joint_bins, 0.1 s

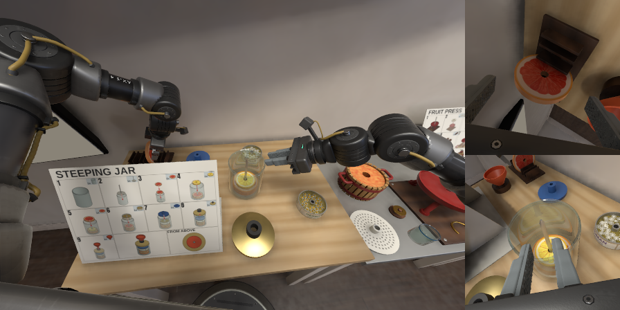R joints 73 47 -65 125 -51 -6 -89, 498 -82 202, 27 78 -56, 94 -33 0, 24. L joints 113 22 -134 97 -77 -12 -96, 609 369 130, 31 51 -80, -90 -10 -42, 110. Torso joints 701. Base. Head 5 45. Camera 131 7 579, 70 6 -71, 9 -100 0

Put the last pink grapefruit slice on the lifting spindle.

128 128 128 128 128 128 128 55 128 128 128 128 128 128 128 255 128 128 128 128 128 128
